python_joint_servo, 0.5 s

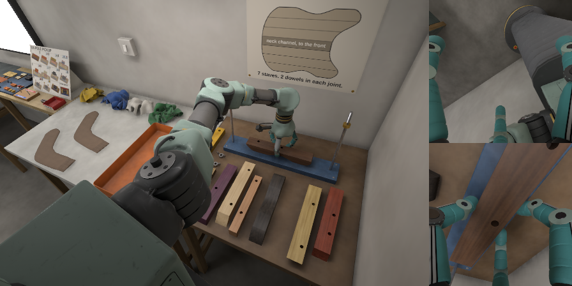R joints 72 57 126 64 67 79 114, 88 -766 62, 0 0 -100, 16 -99 0, 50, tips 0 -40 147, 25 15 145, -25 15 145. L joints 129 40 -82 112 -100 136 -61, 340 176 532, 0 0 -100, 0 -100 0, 142, tips 0 82 147, 71 -41 147, -71 -41 147. Torso joints 475. Base. Camera -165 -105 787, 49 -52 -70, -80 -59 -11
right.servo_j([1.257, 0.996, 2.204, 1.117, 1.175, 1.383, 1.992])
right.gripper.move(0.050)
right.move_thumb(0.000, -0.040, 0.147)
right.move_index(0.025, 0.015, 0.145)
right.move_middle(-0.025, 0.015, 0.145)
left.servo_j([2.244, 0.707, -1.431, 1.956, -1.747, 2.381, -1.066])
left.gripper.move(0.142)
left.move_thumb(0.000, 0.082, 0.147)
left.move_index(0.071, -0.041, 0.147)
left.move_middle(-0.071, -0.041, 0.147)
torso.move(0.475)
base.move(0.000, 0.000, 0.000)

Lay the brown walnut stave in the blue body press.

right.servo_j([1.224, 1.000, 2.235, 1.091, 1.181, 1.373, 2.009])
right.gripper.move(0.055)
right.move_thumb(0.000, -0.043, 0.147)
right.move_index(0.027, 0.017, 0.145)
right.move_middle(-0.028, 0.017, 0.145)
left.servo_j([2.244, 0.706, -1.431, 1.956, -1.747, 2.381, -1.065])
